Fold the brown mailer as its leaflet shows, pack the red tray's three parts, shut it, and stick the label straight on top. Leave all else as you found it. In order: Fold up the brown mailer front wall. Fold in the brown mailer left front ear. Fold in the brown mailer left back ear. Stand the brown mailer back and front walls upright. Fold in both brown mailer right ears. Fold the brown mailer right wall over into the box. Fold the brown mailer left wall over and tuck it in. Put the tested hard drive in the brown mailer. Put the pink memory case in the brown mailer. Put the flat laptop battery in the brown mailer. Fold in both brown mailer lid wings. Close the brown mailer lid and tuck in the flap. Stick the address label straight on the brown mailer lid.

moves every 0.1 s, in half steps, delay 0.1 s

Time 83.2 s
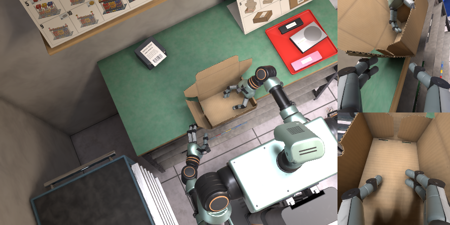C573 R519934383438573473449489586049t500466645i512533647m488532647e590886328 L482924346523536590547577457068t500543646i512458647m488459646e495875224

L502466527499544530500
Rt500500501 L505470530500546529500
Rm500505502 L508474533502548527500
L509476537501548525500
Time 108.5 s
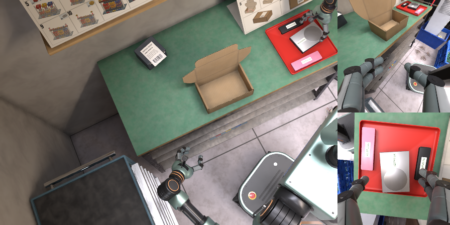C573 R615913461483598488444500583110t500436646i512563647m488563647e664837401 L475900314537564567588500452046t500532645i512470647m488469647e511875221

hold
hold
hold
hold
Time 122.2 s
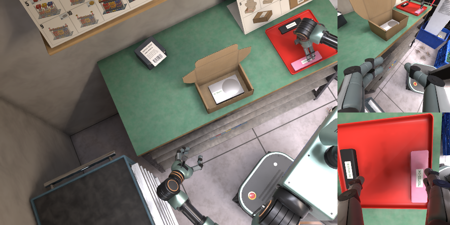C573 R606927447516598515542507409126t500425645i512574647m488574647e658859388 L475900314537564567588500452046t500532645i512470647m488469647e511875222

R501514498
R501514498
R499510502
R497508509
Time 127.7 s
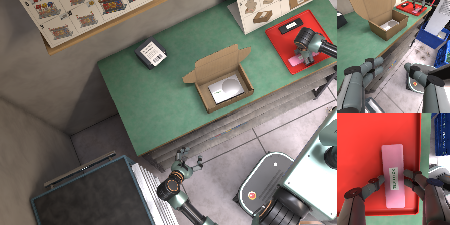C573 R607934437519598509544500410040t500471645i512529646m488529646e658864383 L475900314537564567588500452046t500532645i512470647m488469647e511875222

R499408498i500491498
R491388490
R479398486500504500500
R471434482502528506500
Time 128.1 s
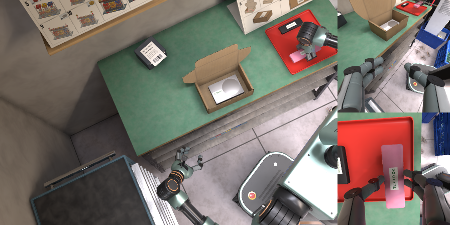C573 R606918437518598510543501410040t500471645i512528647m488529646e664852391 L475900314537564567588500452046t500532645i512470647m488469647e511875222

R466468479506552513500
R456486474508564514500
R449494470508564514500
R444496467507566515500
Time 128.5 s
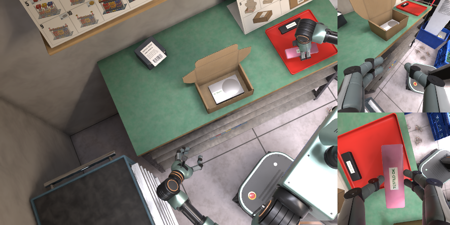C573 R599909433514599509513507401040t500471645i512528646m488529646e662851393 L475900314537564567588500452046t500532645i512470647m488469647e511875222

R441496466507566515500
R441496466504564513500
R441496466504566513500
R441496466502568514500
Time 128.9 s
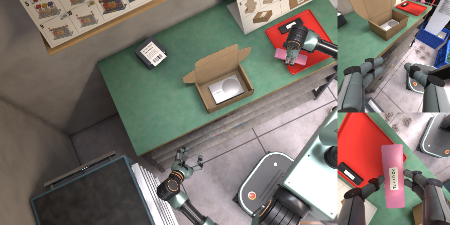C573 R586909426508599508465510407040t500471645i512528646m488529646e652864387 L475900314537564567588500452046t500532645i512470647m488469647e511875222

R441496466500566515500
R440496466500566515500
R439496464498566515500
R439496464496566516500
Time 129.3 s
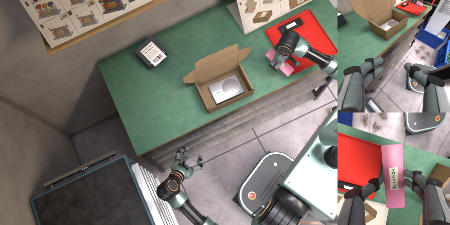C573 R573909419501600506424505435040t500471645i512528646m488529646e639875379 L475900314537564567588500452046t500532645i512470647m488469647e511875221

R440498468495564516500
R436500469495566516500
R435500472492566515500
R433498472489566512500
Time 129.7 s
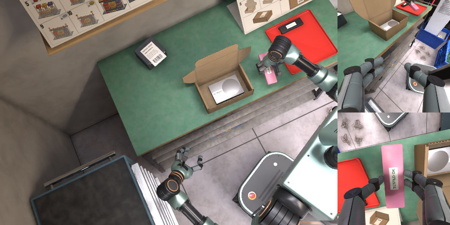C573 R559909412492600505403493477040t500471645i512528646m488529646e626881371 L475900314537564567588500452046t500532645i512470647m488469647e511875221

R433498472488566508500
R431500473487566506500
R429500473485566507500
R429500473484564503500
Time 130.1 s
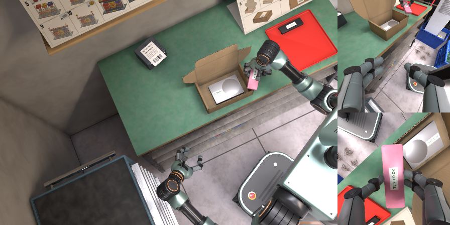C573 R544909407487599501404487527040t500471645i512528646m488529646e610884363 L475900314537564567588500452046t500532645i512470647m488469647e511875221

R431500473484564501500
R431500471484564501500
R429500472484564503500
R427500472484566503500
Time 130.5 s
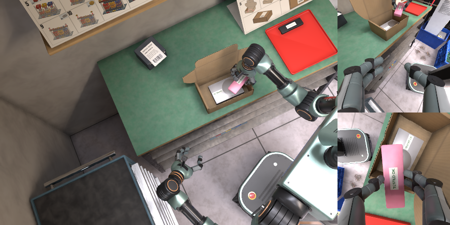C573 R529909401485599496428492569040t500471645i512528646m488529646e595881357 L475900314537564567588500452046t500532645i512470647m488469647e511875221

R434498474484560503500
R459498483490536503500
R488498495496512501500
hold
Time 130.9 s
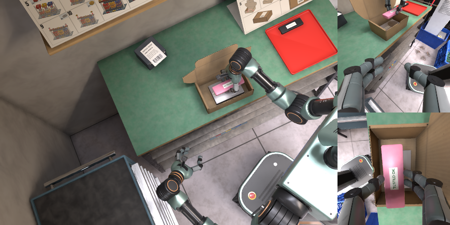C573 R515910396481598492460500592040t500471645i512528646m488529646e585878354 L474901314537564567588500452046t500532645i512470647m488469647e511875221

R506498500501500502500
hold
R502498499
R500496500500500500500
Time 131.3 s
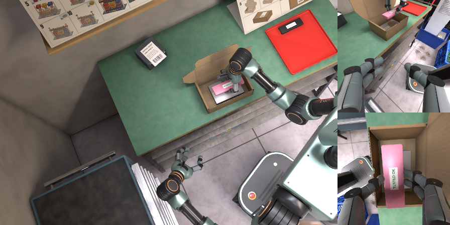C573 R515910396481598492461500592040t500471645i512528646m488529646e586878353 L475900314537564567588500452046t500532645i512470647m488469647e511875221

R502498501
R500518508
R497546518
R495566516
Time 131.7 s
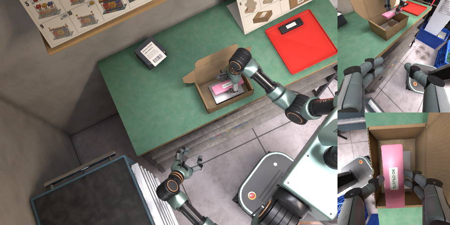C573 R515911396481598492461500592040t500471645i512528646m488529646e586878354 L474900314537564567588500452046t500532645i512470647m488469647e511875221

R499576509
R502564501
R504542499
R504520499
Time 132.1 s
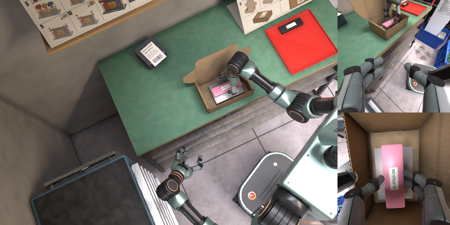C573 R514926399481598492461500592040t500471645i512528646m488529646e588879355 L474901314537564567588500452046t500532645i512470647m488469647e511875221

hold
R502498499
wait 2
R502500499
R502502499
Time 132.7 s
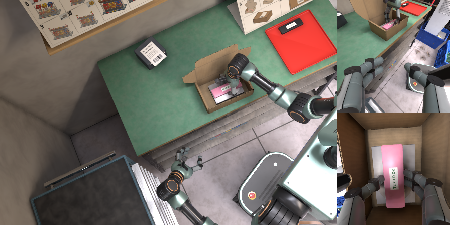C573 R514929399481598492461500592040t500471645i512528646m488529646e589879355 L475900314537564567588500452046t500532645i512470647m488469647e511875221

hold
R502502499
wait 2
Rt500507499i500494499m500494499
R502500499t500502500i500498500m500498500
R502498499t500499500i500501500m500501500
R502492499t500498500i500502500m500503500
R502460499t500497500i500504500m500504500
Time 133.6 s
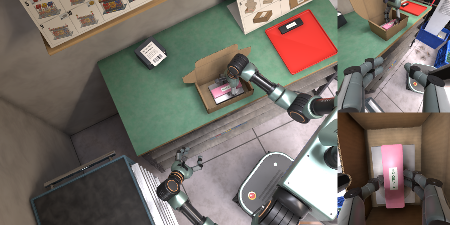C573 R514929399481598492461500592042t500470646i512529647m488529646e588879355 L475900314537564567588500452046t500532645i512470647m488469647e511875221

R504424499t500496500i500505500m500505500
R507408489t500488500i500512500m500512500
R518412484t500480500i500519500m500519500
R551446501499496496500t500476500i500525500m500525500
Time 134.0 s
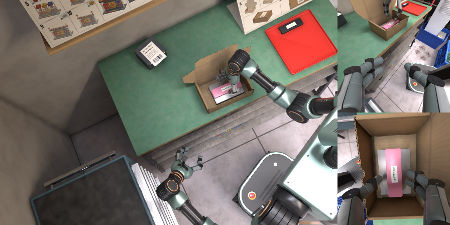C573 R514916398481598492461500592054t500464646i512535647m488535646e587879355 L475900314537564567588500452046t500532645i512470647m488469647e511875221

R587478526498492494500t500473500i500523500m500526500
R606496541499492496500t500478501i500524500m500524500
R611498543499492498500
R606496541499494496500t500493499i500510499m500508499
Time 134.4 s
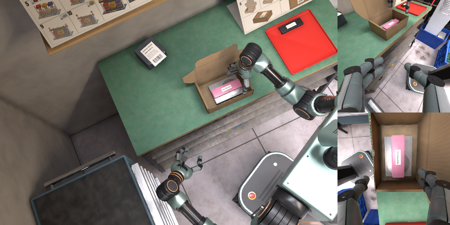C573 R530909401483598491457500590115t500433647i512564647m488566647e598881360 L474901314537564567588500452046t500532645i512470647m488469647e511875221

R606496539498494494500t500495498
R602496540497496490500t500497499
R601496544495498489500
R597498558495498489500
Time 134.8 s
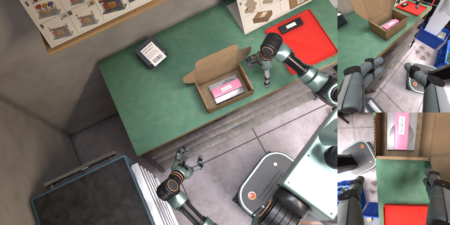C573 R552909410487599490453503588126t500425645i512574647m488574646e620880374 L475900314537564567588500452046t500532645i512470647m488469647e511875221

R586500570
R574500580499500496500
R572500587499500496500
R569500588499502496500
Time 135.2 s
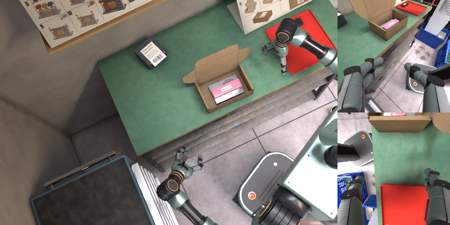C573 R571909424493599487453508588126t500424646i512574647m488574646e639869388 L475900314537564567588500452046t500532645i512470647m488469647e511875221

R568500586
R569500588502502499500
R568500586502504499500
R570502587504506501500
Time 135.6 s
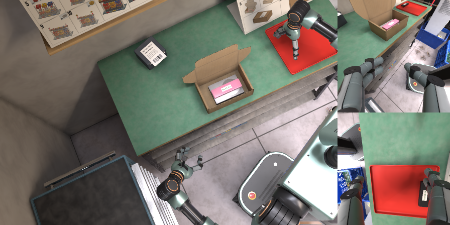C573 R585909443495599486454510588126t500424646i512574647m488574646e646858396 L475900314537564567588500452046t500532645i512470647m488469647e511875221

R567508582
R551536564504502501500
R534560542
R516550518502502499500
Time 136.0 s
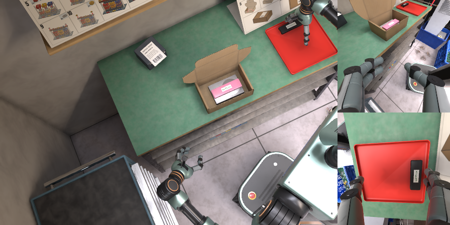C573 R598912460493599488457508590126t500424646i512574647m488574646e646853401 L475900314537564567588500452046t500532645i512470647m488469647e511875221

hold
R501500496
hold
hold
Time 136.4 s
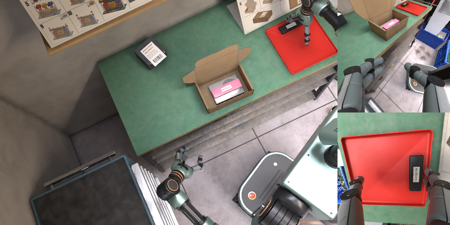C573 R600919463493599489458507590126t500424646i512574647m488574646e644855400 L475900314537564567588500452046t500532645i512470647m488469647e511875221

hold
hold
R498498499
hold
hold
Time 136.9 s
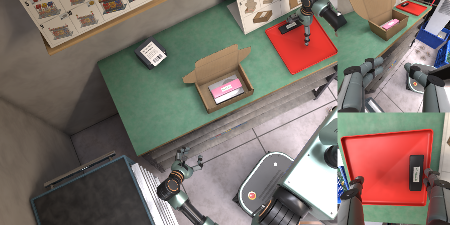C573 R600919463493599489458507590126t500424646i512574647m488574646e643855400 L475900314537564567588500452046t500532645i512470647m488469647e511875221

hold
R501514498
R499532498
R499540496
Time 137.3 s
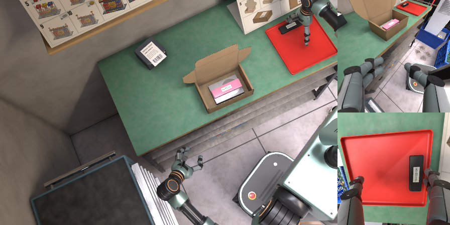C573 R600920463494599489458507590126t500424646i512574647m488574646e643855400 L475900314537564567588500452046t500532645i512470647m488469647e511875221

R499536496
R499526498
R501516498
R501514498
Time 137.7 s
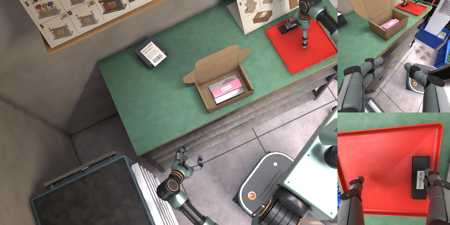C573 R600928463493599489458507590126t500424646i512574647m488574646e639858399 L475900314537564567588500452046t500532645i512470647m488469647e511875221

R503512497
R505506490
R509506481m500499501
R512504478
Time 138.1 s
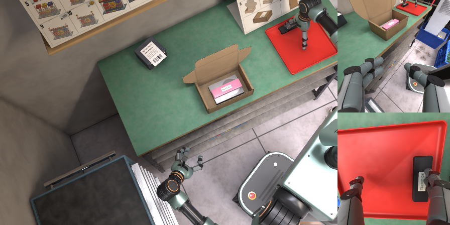C573 R600930462493599490457506590126t500424646i512574647m488576645e639859398 L475900314537564567588500452046t500532645i512470647m488469647e511875221

R514502477m500495503
R509500483m500493503
R505498490i500499501m500491504
R503482495m500491504
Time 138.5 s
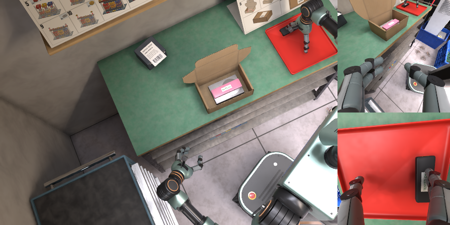C573 R602931459493599491457506590126t500424646i512575646m488579645e645859396 L475900314537564567588500452046t500532645i512470647m488469647e511875221

R503466495i500499500m500491503
R501472498m500496501
R503486497m500502499
hold
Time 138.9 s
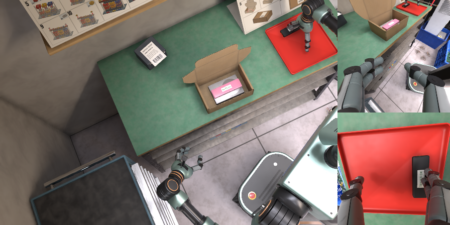C573 R602926459494599490458507590126t500424646i512573647m488570648e647857397 L475900314537564567588500452046t500532645i512470647m488469647e511875221

hold
R497498509502500501500t500504500i500496500m500498499
R492496523t500512499i500488500m500489499
R490494530502500501500t500511499i500488500
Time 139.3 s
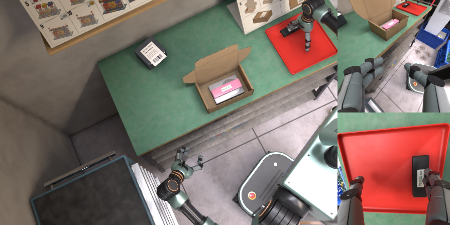C573 R602926459493599490458506590126t500426646i512572647m488572647e646857397 L475900314537564567588500452046t500532645i512470647m488469647e511875221

R490492530504500501500t500510499i500489499m500489499
R492492528504500501500t500508500i500489500m500489500
R494492527504500501500t500506500i500488500m500488500
R494492529505500503500t500506500i500487500m500487500
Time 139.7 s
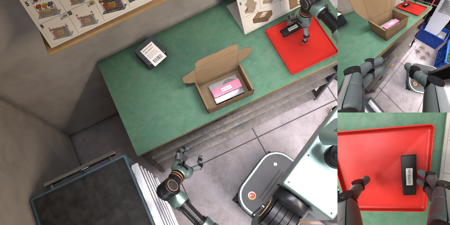C573 R600925466492599492458504590100t500440645i512557646m488557646e640857400 L475900314537564567588500452046t500532645i512470647m488469647e511875221

R492494530505500503500t500506500i500488500m500488500
R492494528504500501500t500508500i500488500m500488500
R491494526504500501500t500508500i500488500m500488500
R495494516t500509500i500490500m500489500
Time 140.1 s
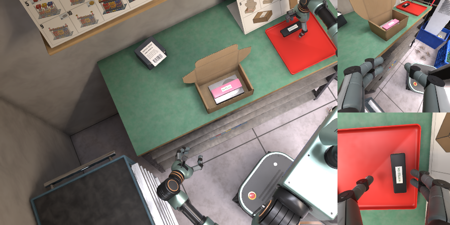C573 R598924473491599494458501591078t500447646i512542647m488543647e633855403 L475900314537564567588500452046t500532645i512470647m488469647e511875221

Rt500509500i500495500m500495500
Rt500510500i500496500m500496500
Rt500511500i500498500
Rt500503500i500496500m500496500
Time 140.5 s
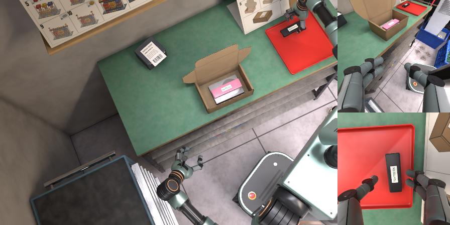C573 R597924475491599496458500591058t500458646i512534647m488534647e631855404 L475900314537564567588500452046t500532645i512470647m488469647e511875221

Rt500511498i500490498m500489498
R502514499500498500500t500503500i500498500m500498500
R503542503500494500500i500503500m500503500
R501550504500494500500
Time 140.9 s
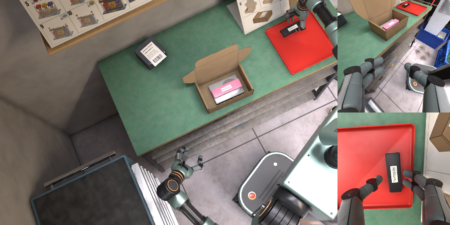C573 R598925475491599496457500590041t500468645i512527646m488526646e630855404 L475900314537564567588500452046t500532645i512470647m488469647e511875221

R500536500
R501518498
R503506497
hold
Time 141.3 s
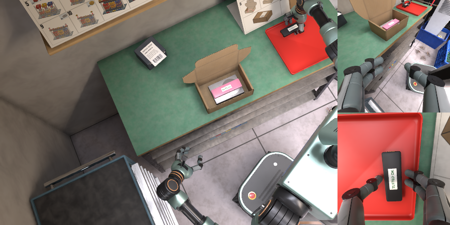C573 R597933476491599495455500589048t500467646i512532646m488532646e624854404 L475900314537564567588500452046t500532645i512470647m488469647e511875221

hold
hold
R499498498t500505500i500496500m500496500
hold
R499498498t500505500i500496500m500496500
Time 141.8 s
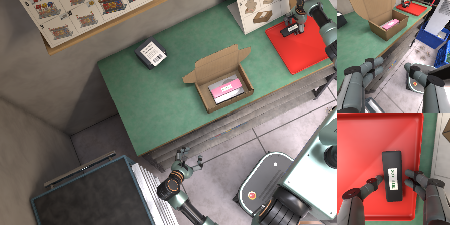C573 R598934476491599495455500589047t500467646i512531646m488531646e624854404 L475900314537564567588500452046t500532645i512470647m488469647e511875221

Rt500501500i500496501m500496501
R501498498i500496501m500496501
Rt500499500i500495500m500495500
Ri500494500m500494500
